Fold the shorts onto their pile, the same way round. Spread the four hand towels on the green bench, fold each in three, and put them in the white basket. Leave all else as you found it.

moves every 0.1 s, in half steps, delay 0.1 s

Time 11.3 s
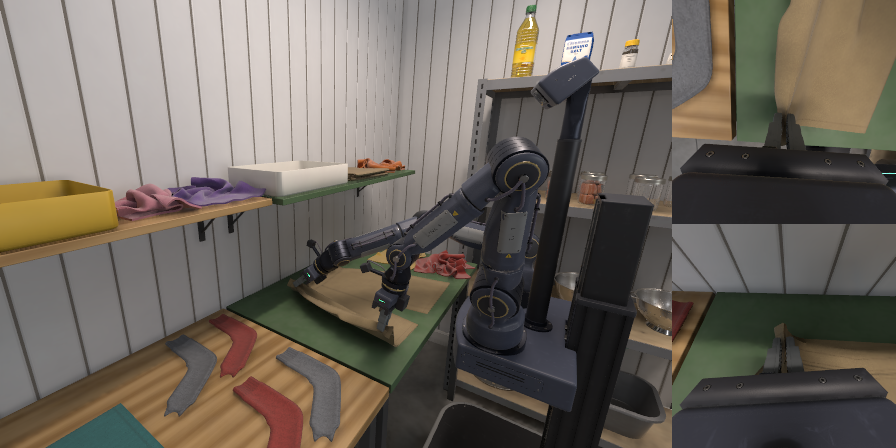C516 R463635518431564534545500590006e578574508 L532629439483598512558500581006e588517401

R523466530 L532446544
R525470530502504499500 L534450545
R525472532500504500500 L537454547
R526474533500506500500 L538458550503500497500
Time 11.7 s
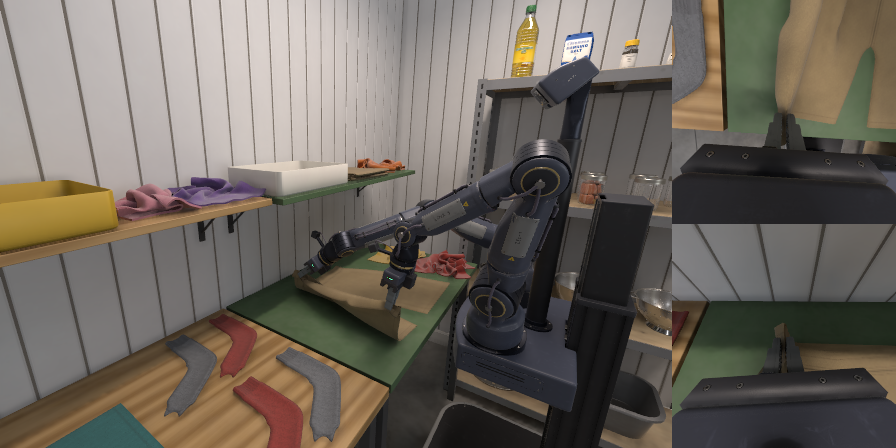C516 R468629524433564537547500588006e581566510 L538618448483598512558500581006e595518395

R528476539 L539462554505500496500
R530480538500504500500 L543468557510500492500
R531482540500506500500 L546472562515500489500
R531484540500506500500 L546474561517500488500
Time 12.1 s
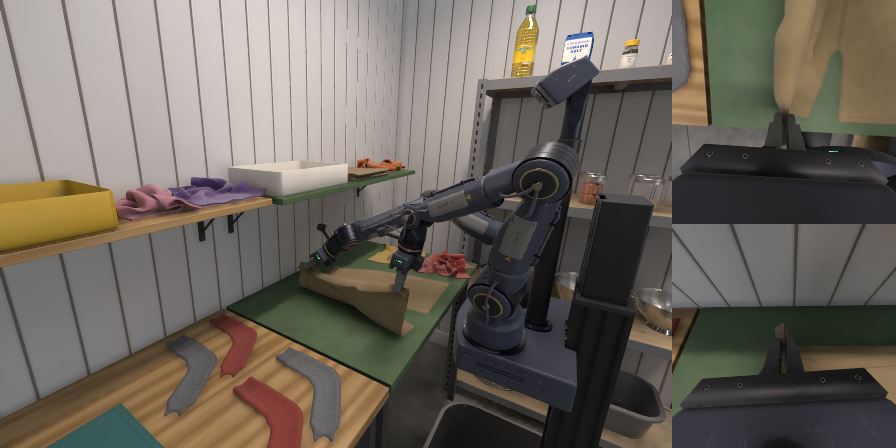C516 R474624532434564539551500586006e586556514 L547610461487598517558494581006e596519393

R531486540500506500500 L546476562517502488500
R531488542 L548480562517500488500
R531490542500504500500 L546484562517500488500
R531492542500506500500 L547488564517500488500
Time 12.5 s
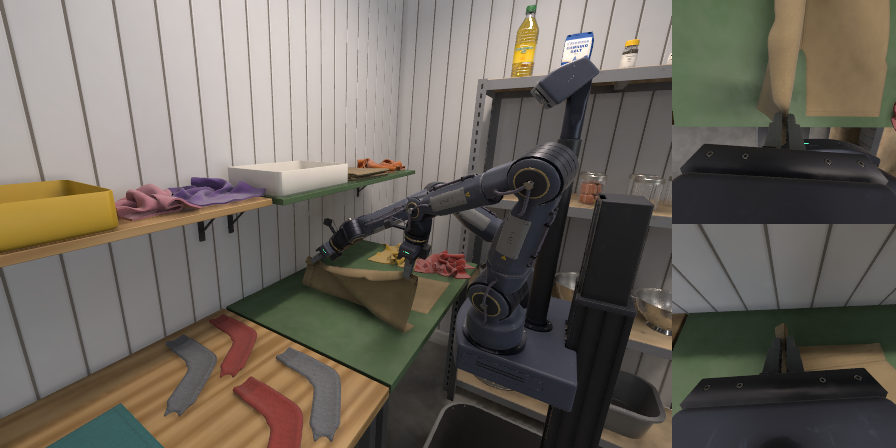C516 R479622540435564541553500585006e588552516 L555606472494596527557481580006e594519393

R531496540e515482520 L547494564515500489500
R531502540500504500500 L548500562512500492500
R531506540 L548506562511500494500
R532514538500502500500 L546512561509500495500
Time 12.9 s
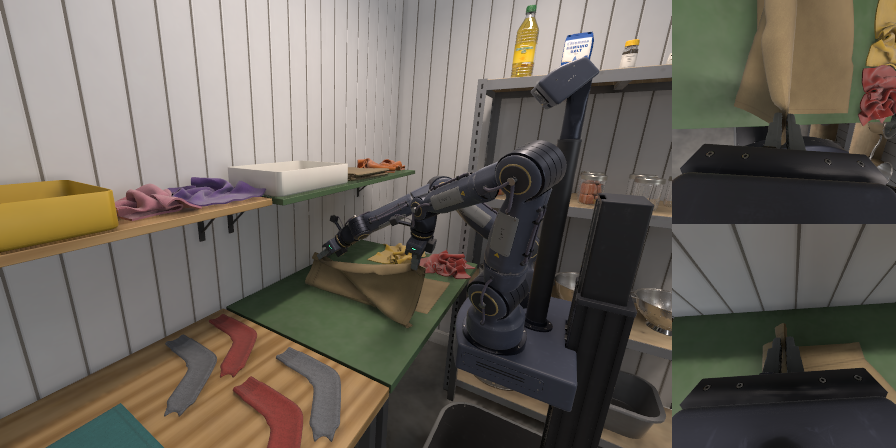C516 R485621548437564543556500583006e592547520 L564605485501593536555469577006e590518397

R530516538500502500500 L544516557507500496500
R530520538500504500500 L545520559507502496500
R527522537 L545522559507502496500
R526522533 L543526559509500495500
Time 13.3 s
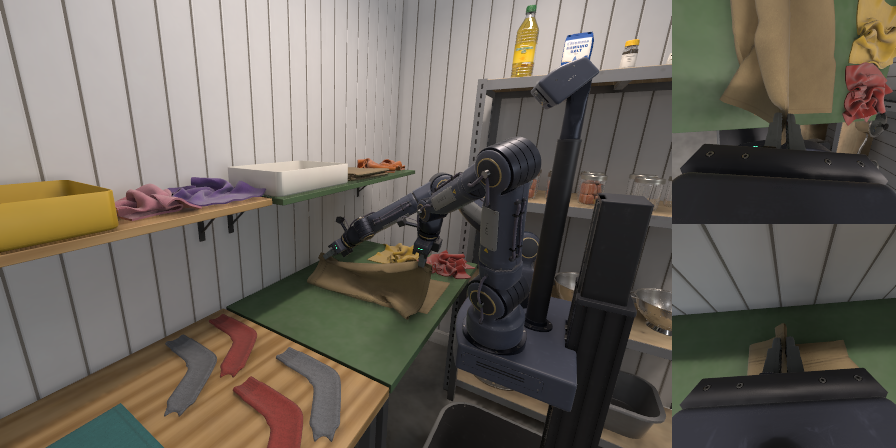C516 R491625557438564544558500582006e593545521 L575609499505591542554462575006e581516409

R524522532500502500500 L543526557507500496500
R525522530 L541530554502500499500
R522520526 L537530549497500503500
R514512516 L525518530
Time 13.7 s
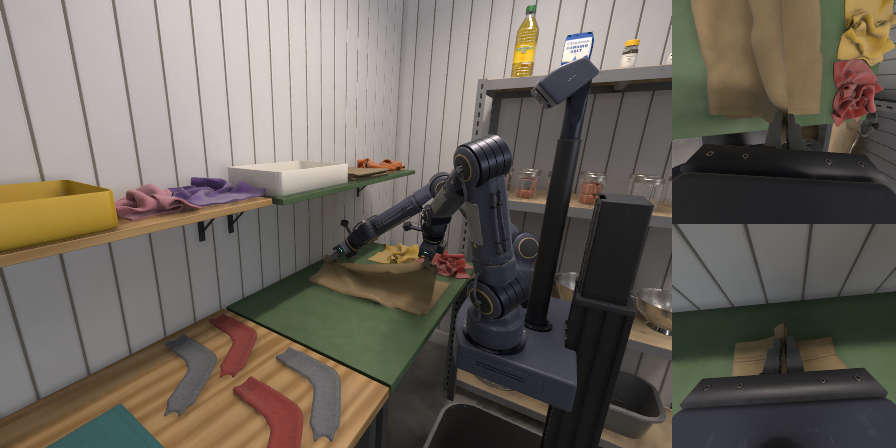C516 R495630563438565545558500581006e593546521 L582614510507589544553459574006e577516420

hold
L502498499
hold
hold
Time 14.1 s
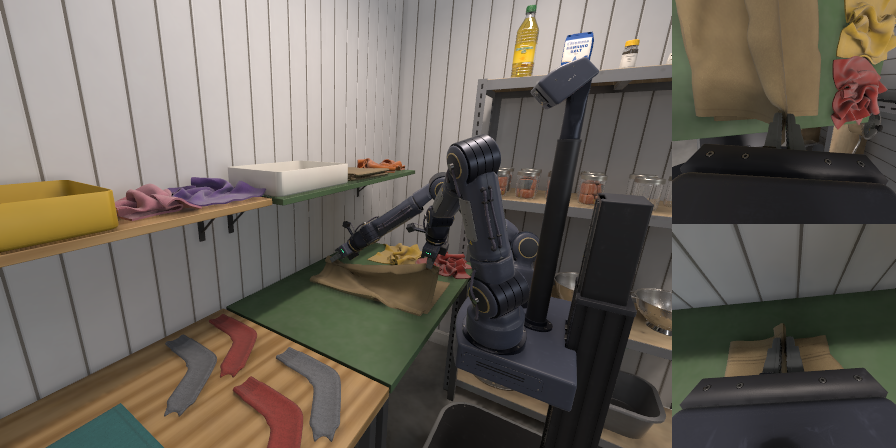C516 R497631565438565545558500581006e593546521 L585617513506590543554461575006e576516427

hold
R502500499
hold
R500500500
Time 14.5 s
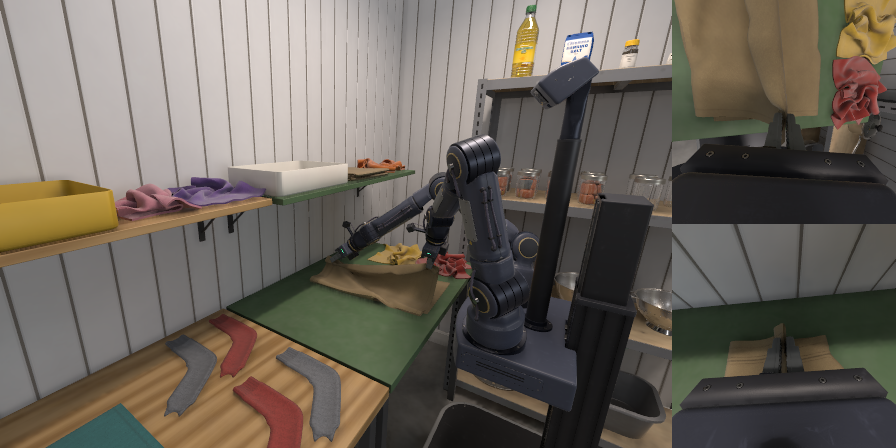C516 R497632565438565545558500581006e593546521 L585617514506590543554461575006e576516427

hold
hold
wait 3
R502498499
Re501500510
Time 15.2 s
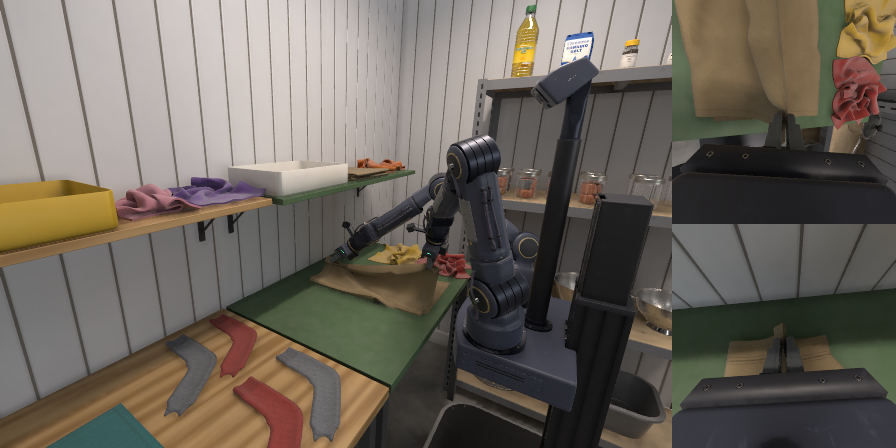C516 R497632565438565545558500581006e593546521 L585617514506590543554461575006e576516427

Re505500526
Re508502542
Re510504549
Re512506555
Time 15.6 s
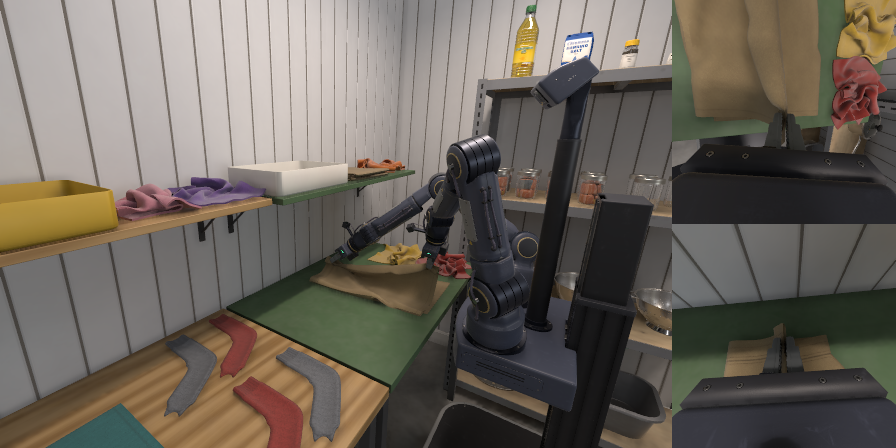C516 R497632565438565545558500581006e594546525 L585617513506590543554461575006e576516427

R502498499e511510558
Re511514558
Re511518558
Re511522558
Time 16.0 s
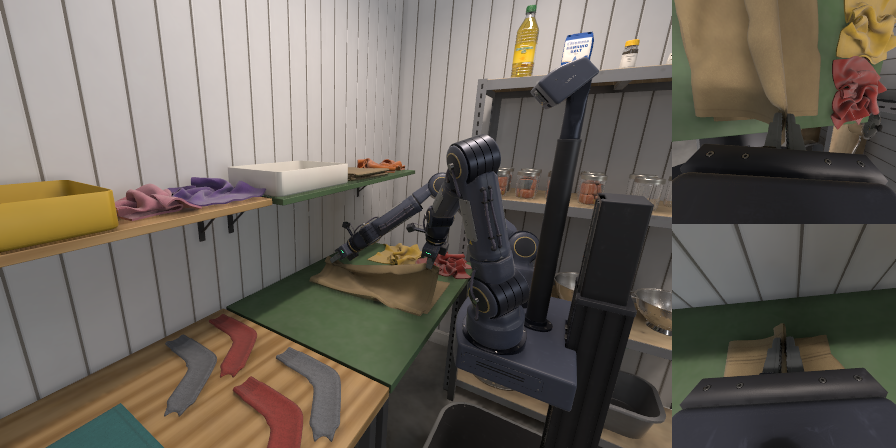C516 R497632565438565545558500581006e596548537 L585617514506590543554461575006e576516427

Re510526556
Re510530556
Re510536554
Re509540552
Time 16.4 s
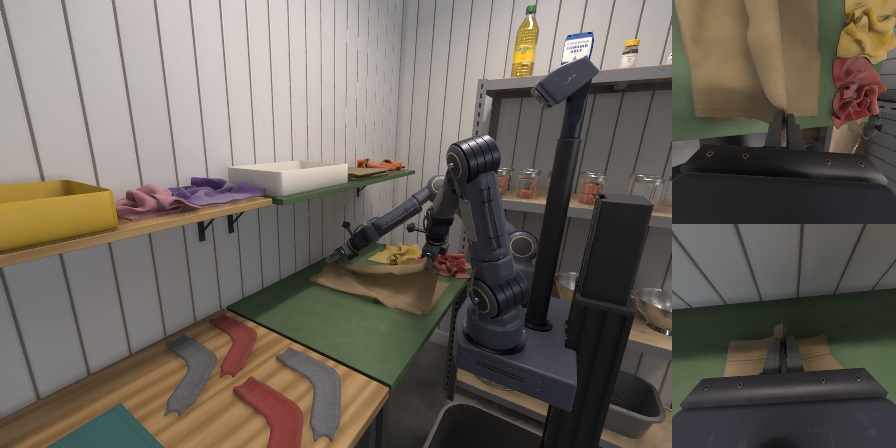C516 R497632565438565545559500581006e600554551 L585617514506590543554461575006e576516427

Re510542549
R506500504 L510508511498500501500
R512506511 L522524528497500503500
R516512516501500502500 L532536540494500506500
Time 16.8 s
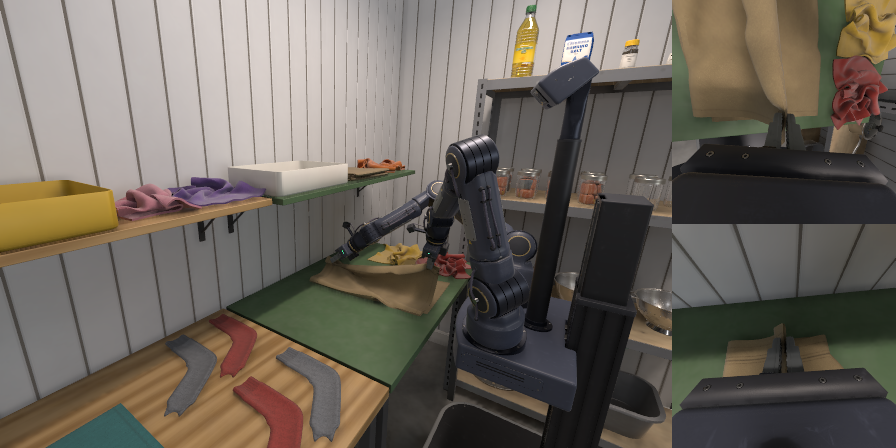C516 R497632566438565545558500581006e601559558 L586618515506590542554462575006e576516428

R517518520 L536542545494500506500
R517522520 L534546545494498506500
R515522518 L531548542491498505500
R511522515 L530546538488500508500
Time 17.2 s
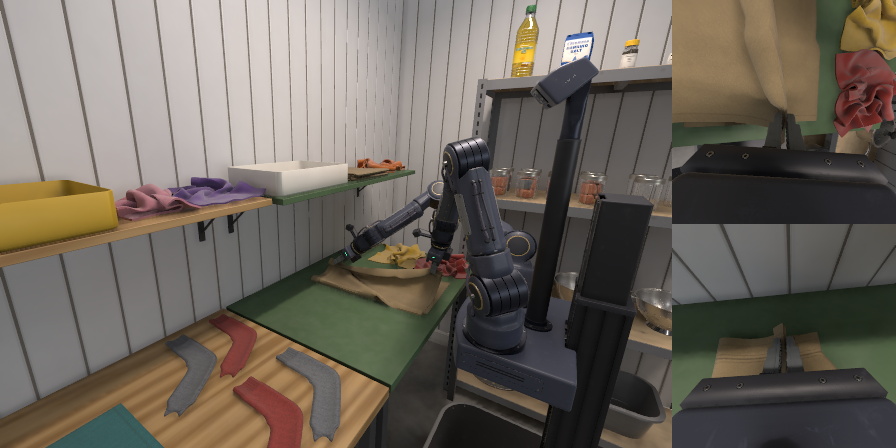C516 R501637570438564545558500581006e603560560 L593628526501593537555469578006e582517451

R510520509 L529548537482500515500
R510520509 L529548535477500518500
R510518509 L529550535473500520500
R506514506 L522544526476500517500
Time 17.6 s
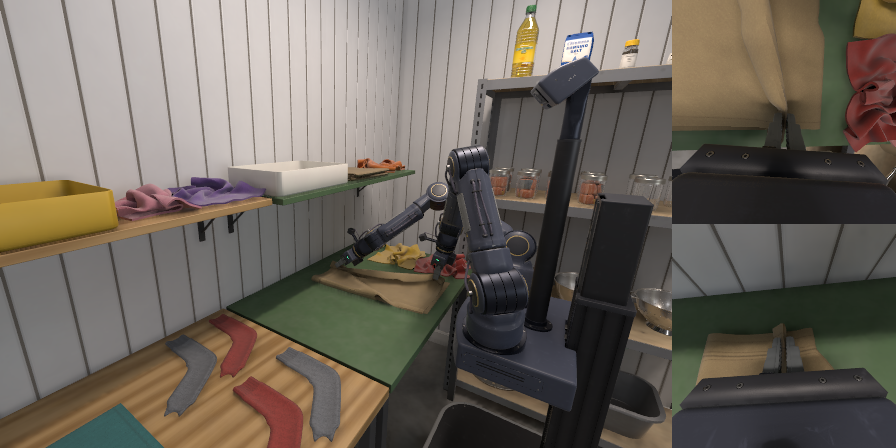C516 R502641573438564545558500581006e603561562 L598637533491597524557485581006e589522465

R503508501 L516534516481500513500
R500504500 L509518508488500508500
hold
hold
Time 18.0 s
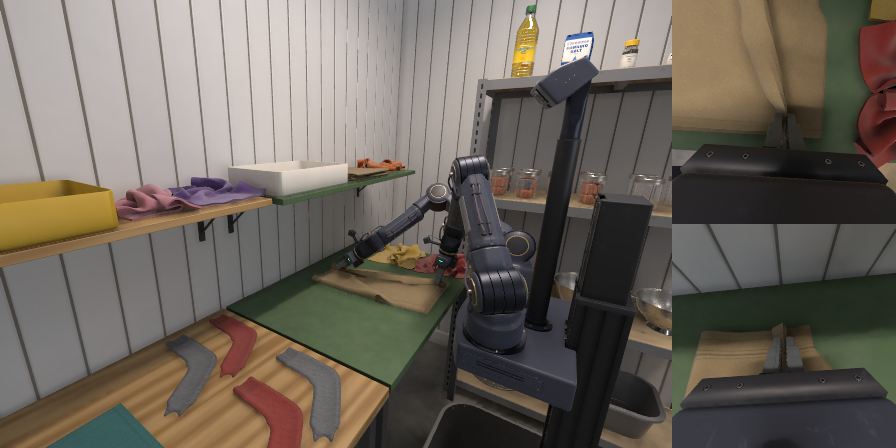C516 R503643573438564545558500581007e603563562 L601644536483598512558500582006e597528478

hold
hold
R502498499 L505502496
R503500501500500500521 L509502495500500500521
R503498503
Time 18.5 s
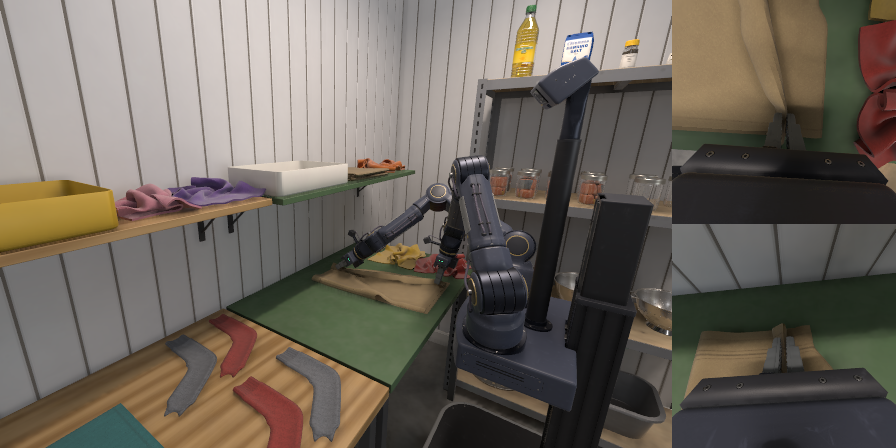C516 R503643573438564545558500581007e603563562 L601644536483598512558500582006e597529478

R503496503500500500540 L504498499500500500540
R503494503500500500534 L502498499502500499540
R503492501500500500540 L503496501502500499540
R504486501 L503492501500500500540
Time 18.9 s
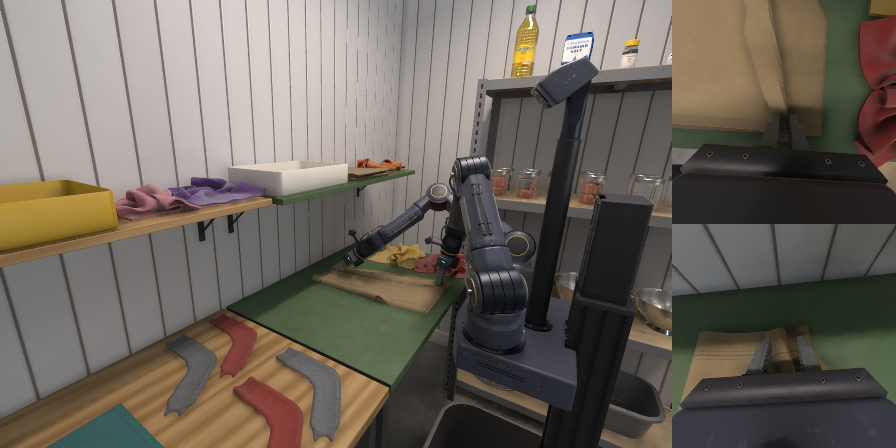C516 R503643574438564544558500581043e604562563 L602644536483598512558500582020e598529478

R506482500502500499522 L503488501500500500540
R506484500 L502490499500500500534
R506488498500500500500 L502492499
R504492499
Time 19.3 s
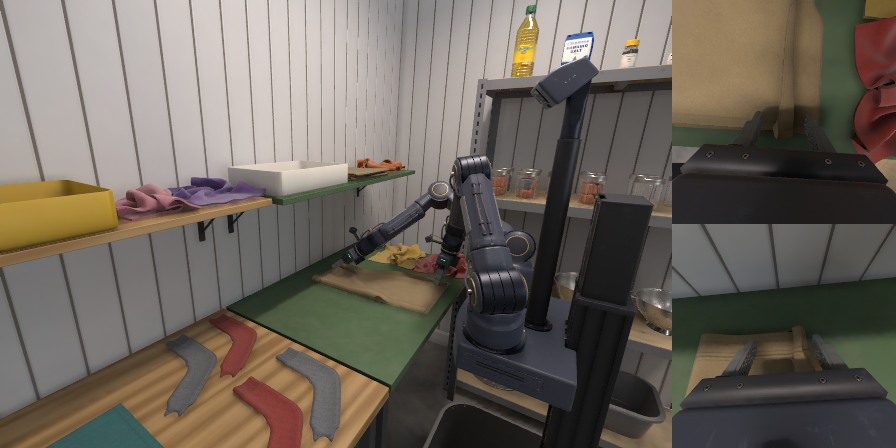C516 R504640575438564545558499581080e605560563 L602642536483598512558500582067e598528477

hold
hold
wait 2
R501498496 L499498496
hold
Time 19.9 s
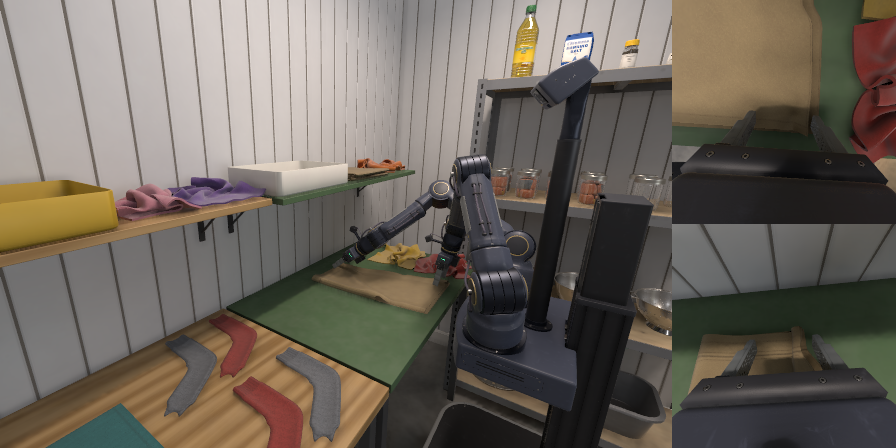C516 R505639575438564545558500581080e606560563 L602642537483598512558500582080e598528477

hold
hold
R498506511 L496488495498508501497
R496512525 L491474492496514499490
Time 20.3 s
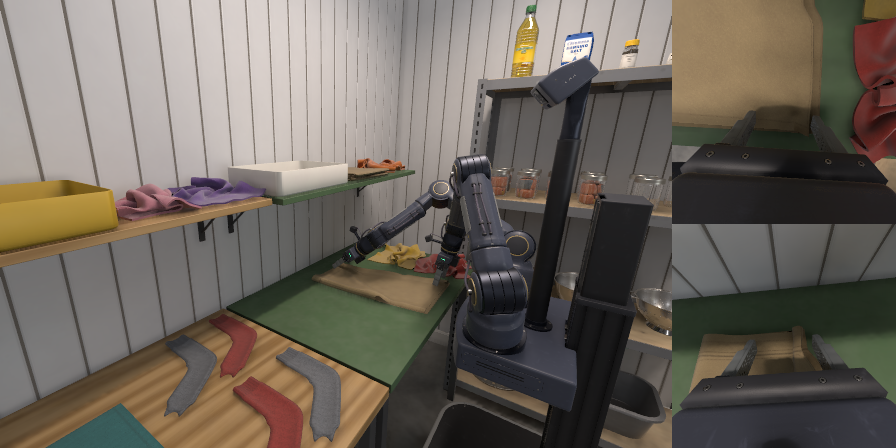C516 R505639575438564545558500581080e606560563 L602642536483598512558500582080e597528477

R500518538 L473464484496522499500
R506518542 L458460476493530498486
R510514535 L453468474491532499500
R512506523 L454476476493534498495
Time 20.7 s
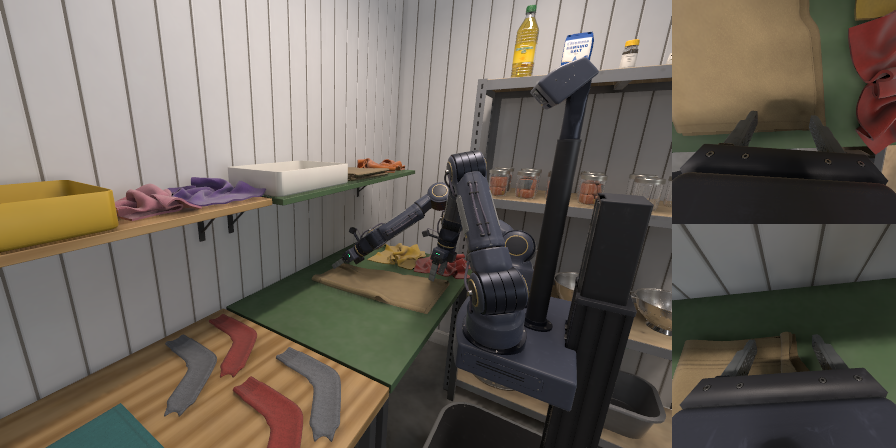C516 R504643582438564545558500581080e606563565 L597636534485598511570502572067e590525471

R513500514 L452484476493534498500
R513500514 L444484472493532498497
R514502516 L436486467493532498500
R513502514 L434488467493534498496
